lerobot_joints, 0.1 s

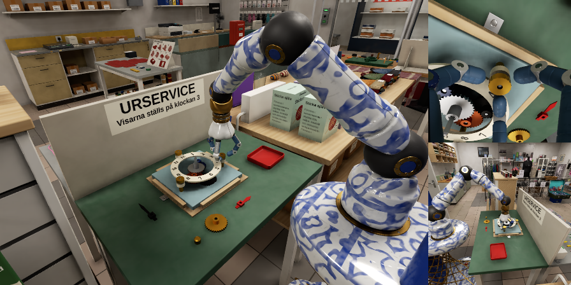R joints -39 43 -46 101 38 52 160, 532 51 67, 0 0 -100, -100 5 0, 37, tips 0 -27 132, 23 13 133, -23 13 133. Torso joints 524. Base. Camera 11 580 549, 63 -60 -49, -70 -72 -2
{"j1.pos": -39.1, "j2.pos": 43.3, "j3.pos": -45.5, "j4.pos": 100.7, "j5.pos": 37.8, "j6.pos": 52.4, "j7.pos": 160.0, "grip.pos": 26, "thumb_x.pos": 0.0, "thumb_y.pos": -26.7, "thumb_z.pos": 132.3, "index_x.pos": 23.1, "index_y.pos": 13.3, "index_z.pos": 132.6, "middle_x.pos": -23.3, "middle_y.pos": 13.4, "middle_z.pos": 132.6, "t1.pos": 523.8, "forward.pos": 0.0, "left.pos": 0.0, "turn_left.pos": 0.0}

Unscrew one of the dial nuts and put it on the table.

{"j1.pos": -39.3, "j2.pos": 43.5, "j3.pos": -45.7, "j4.pos": 100.8, "j5.pos": 38.1, "j6.pos": 52.3, "j7.pos": 160.9, "grip.pos": 21, "thumb_x.pos": 0.0, "thumb_y.pos": -20.7, "thumb_z.pos": 132.3, "index_x.pos": 19.1, "index_y.pos": 11.3, "index_z.pos": 132.6, "middle_x.pos": -19.3, "middle_y.pos": 11.4, "middle_z.pos": 132.6, "t1.pos": 523.8, "forward.pos": 0.0, "left.pos": 0.0, "turn_left.pos": 0.0}
